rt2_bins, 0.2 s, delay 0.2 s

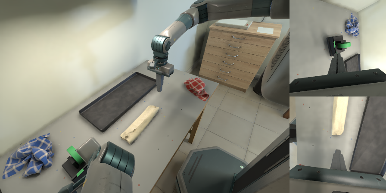R 522 9 871, 0 0 -100, 100 0 0, 0. L 481 493 907, 63 0 -78, 78 -1 63, 2. Base. Camera 194 531 1378, 48 -56 -67, -79 -61 -5

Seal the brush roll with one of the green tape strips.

0 128 128 128 128 128 128 255 130 128 132 128 128 128 254 128 128 128
